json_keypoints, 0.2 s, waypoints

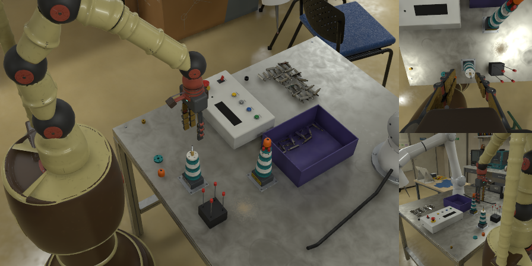R 455 -104 258, 1 0 -100, 18 -98 1, 52. Base. Camera 39 -1154 1498, 25 62 -74, 92 -39 -1
{"arm": {"points": [453.7, -103.5, 378.0, 448.0, -68.4, 257.8, 461.2, -139.6, 258.3]}, "base": [0.0, 0.0, 0.000]}

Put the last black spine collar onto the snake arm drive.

{"arm": {"points": [527.9, -33.8, 364.2, 523.0, -6.6, 244.1, 533.2, -61.1, 244.2]}, "base": [0.1, 0.7, 0.000]}
